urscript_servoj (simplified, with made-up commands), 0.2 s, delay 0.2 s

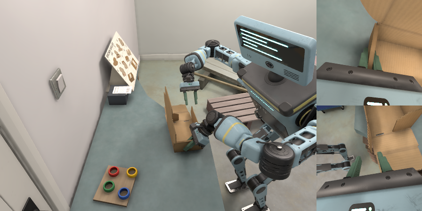R joints 107 87 -77 126 -59 55 -52, 414 -270 51, 14 69 -71, 98 -19 1, 46. L joints 130 19 -102 108 -127 73 -93, 573 12 28, 62 -11 -78, -18 -98 0, 9. Torso joints 305. Base. Camera 906 652 864, -23 -74 -63, -95 31 -2
right: servoj([1.8757, 1.5186, -1.3495, 2.1957, -1.0351, 0.9615, -0.9061])
right: rq_move(148)
left: servoj([2.2730, 0.3385, -1.7882, 1.8839, -2.2164, 1.2754, -1.6164])
left: rq_move(234)
set_torso([0.305])
set_base([0.000, 0.000, 0.0000])

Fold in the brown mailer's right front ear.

right: servoj([1.8437, 1.5074, -1.3256, 2.3662, -1.1563, 0.8815, -0.7126])
left: servoj([2.2607, 0.3386, -1.7991, 1.8827, -2.2437, 1.2653, -1.6053])
left: rq_move(238)
set_base([0.000, 0.000, -0.0002])
